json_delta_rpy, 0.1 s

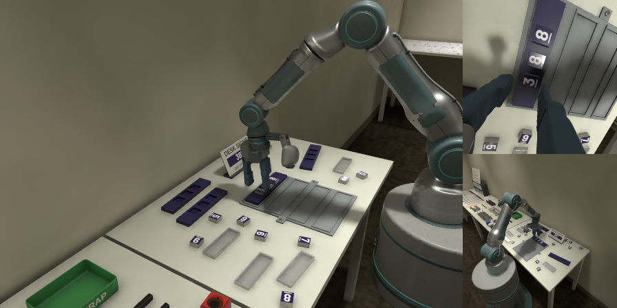R 514 137 54, -15 -5 -99, -99 -6 16, 48. Base. Camera -31 1035 678, 54 -72 -44, -80 -60 -1

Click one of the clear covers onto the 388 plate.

{"arm": {"position": {"x": -4.7, "y": 23.4, "z": 8.3}, "rotation": {"roll": 0.4, "pitch": -0.4, "yaw": -0.3}}}
